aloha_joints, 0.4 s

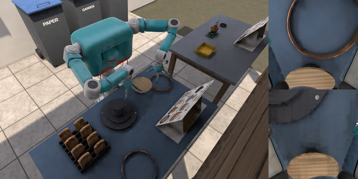R joints 80 29 -82 113 78 -83 -30, 331 -42 84, 0 -1 -100, -65 76 -1, 126, tips 0 -103 101, 102 0 103, 0 102 103, -102 0 103. L joints 75 67 -86 123 -99 72 111, 371 253 83, 0 0 -100, 79 62 0, 126, tips 0 104 100, 104 0 100, 0 -104 100, -104 0 100. Torso joints 434. Base. Camera 972 -570 1067, -48 44 -76, 67 74 1
[1.307, 1.171, -1.503, 2.154, -1.729, 1.256, 1.942, 1.00, 0.000, 0.104, 0.100, 0.104, 0.000, 0.100, 0.000, -0.104, 0.100, -0.104, 0.000, 0.100, 1.389, 0.502, -1.426, 1.971, 1.369, -1.457, -0.527, 1.00, 0.000, -0.103, 0.101, 0.102, 0.000, 0.103, 0.000, 0.102, 0.103, -0.102, 0.000, 0.103, 0.434, 0.000, 0.000, 0.000]

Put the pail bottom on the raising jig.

[1.313, 1.183, -1.545, 2.194, -1.759, 1.228, 2.013, 1.00, 0.000, 0.105, 0.099, 0.105, 0.000, 0.099, 0.000, -0.105, 0.099, -0.105, 0.000, 0.099, 1.367, 0.493, -1.449, 1.956, 1.335, -1.439, -0.530, 1.00, 0.000, -0.105, 0.099, 0.105, 0.000, 0.098, 0.000, 0.105, 0.098, -0.105, 0.000, 0.098, 0.432, 0.000, 0.000, 0.000]
